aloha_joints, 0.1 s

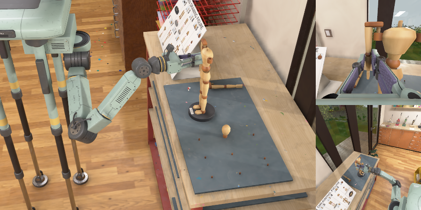R joints 88 65 -54 127 -112 44 14, 750 -168 265, 96 27 0, 27 -96 1, 17. Torso joints 618. Base. Camera 511 -1625 1293, 4 75 -66, 100 -5 1
[1.542, 1.139, -0.950, 2.209, -1.951, 0.775, 0.250, 0.14, 0.618, 0.000, 0.000, 0.000]

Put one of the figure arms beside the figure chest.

[1.546, 1.129, -0.958, 2.212, -1.955, 0.772, 0.243, 0.06, 0.618, 0.000, 0.000, 0.000]
